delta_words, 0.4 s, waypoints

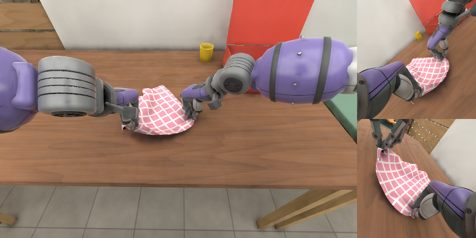R 43 411 378, 0 100 0, -76 0 65, 0, tips 14 39 125, 21 52 126, 4 50 126, -13 47 122. L -119 343 286, 0 100 0, -17 0 -99, 0, tips 14 -38 125, 20 -50 126, 3 -49 126, -12 -47 122. Base. Head 0 49. Camera 427, 0 75 66, 100 0 0

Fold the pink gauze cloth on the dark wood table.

R up 11 near 1 tipaway 0t502515495i499491497m501496498r500500500 L right 0t502484494i500510496m501504498r500500500 B500500500
